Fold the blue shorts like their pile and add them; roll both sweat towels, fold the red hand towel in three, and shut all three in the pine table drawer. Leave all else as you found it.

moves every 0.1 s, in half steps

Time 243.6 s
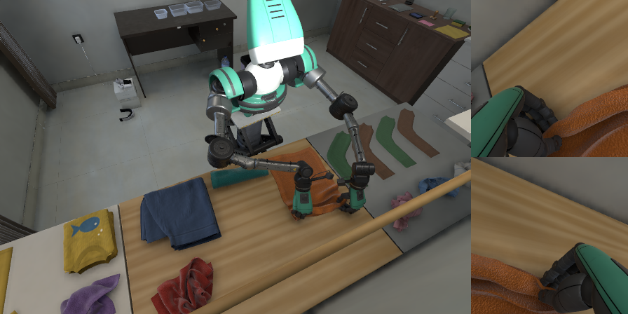C553 R576728346509599507497507400000t514536626i522552626m503550627r487548622l473550609e488664377 L622731356482595526467469589013t515469625i521441626m504440625r487445622l472444610e628670450

Rt503528489i498485494m502491496l500499500 Lt500493499i500507499m500505500r500505500l500506500
Rt505539480i497479490m502488493 Lt500498499i500508499m500506500r500505500l500506499
Rt505539480i497478490m501487493 Li499504499m500506499r500505500
Lm500507499r500505500
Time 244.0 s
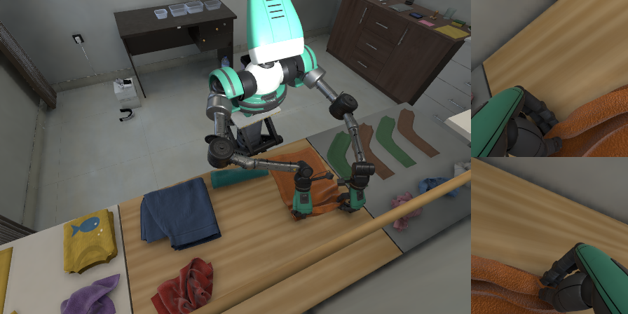C553 R576728346509599507497507400000t515538625i522551626m506550626r487547622l472549609e488664377 L622731356482595526467469589012t515471625i521444626m504444626r487451622l472450609e628670450

Ri497479490 Lm500507499
Lm500507499
Lm501508499
Ri497479490 Lt501484496i500508497m501505497
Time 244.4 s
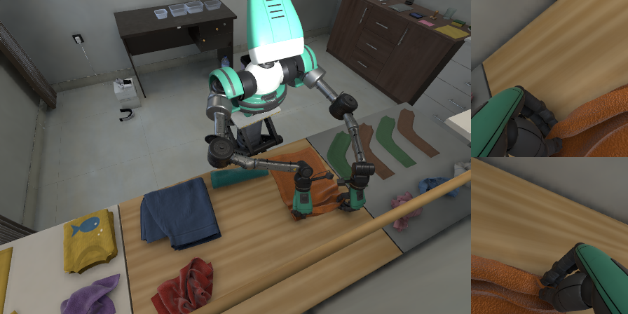C553 R576728346509599507497507400000t515538625i521551626m506550626r487547622l472549609e488664377 L622731356482595526467469589010t515472625i521444626m504449627r487453622l472451609e628670450

Lt503471490i499515494m501507495
Lt505460482i499521491m501510493
hold
hold
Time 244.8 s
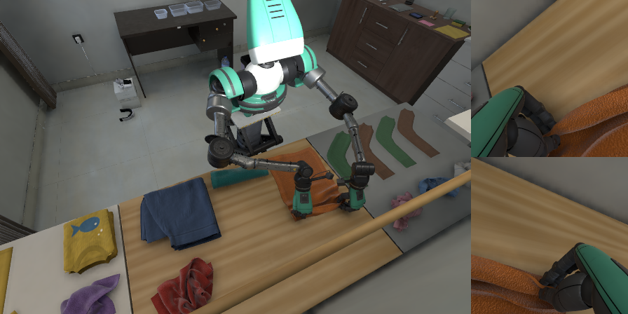C553 R576728346509599507497507400000t515538625i522551626m506550626r487547622l472549609e488664377 L622731356482595526467469589004t513467624i518447625m504448626r487453622l472451609e628670450

Lt506463483m501512494
Li501520491
hold
R502494493500498500500 L503496498497500500500t506463483i500521491m503513494
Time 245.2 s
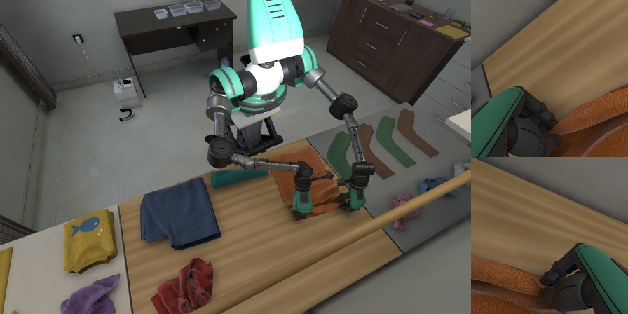C553 R576728346509599507497507400000t515538625i522551626m506550626r487547622l472549609e488664377 L622731356482595526467469589004t515467624i522447626m502448626r487453622l472451609e628670450

R505488484500492500500 L502490493493500498500
R511480472500486500500e503484498 L505484486486500495500
R513476461500480500500e505482496 L509478481480500493500t504462482m499513493
R517480455497478500500e506486498 L511480477477500492500i496521490
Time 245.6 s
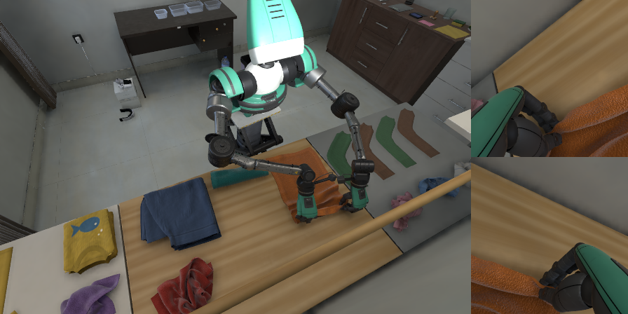C553 R578724339508599508509507401000t515538625i522551626m506550626r487547622l472549609e489661376 L624728353485598515467481592003t517466625i523447626m507448627r487453622l472451609e631670452

R517490453494480499500 L509486476480500493500
R517496453490484497500 L510492473481500494500
R516500454488486497500 L510496470482500493500
R516500454486488495500 L511498467482498493500
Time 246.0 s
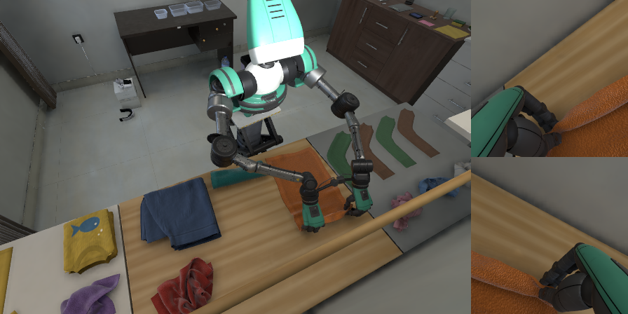C553 R582723328508600502521500402000t515538625i522551626m506550627r487547622l472549609e491661376 L626727346490600502466495594003t516465625i522446626m507448627r487453622l472451609e631670453

R517500453486488495500 L511498467482500493500
R518502450485488496500 L511500467481500494500
R519504451485488496500 L511498464481500494500
R516506454486490495500 L510498463484500495500
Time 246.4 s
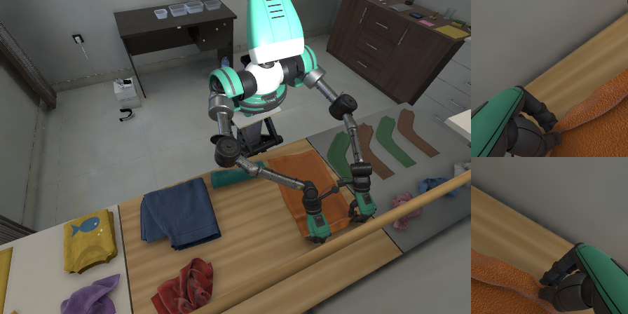C553 R586724318511599493529490405000t515538625i522551626m506550627r487547622l472549609e495663377 L629726338494599489466508594003t517465625i522446627m507448627r487453622l472451609e629671451

R515506459488490494500e517502503 L511498467485500493500
R511506467489492496500 L508500474488500494500
R508502477492494499500 L506500481490498497500i497523489
R505502486 L503500488
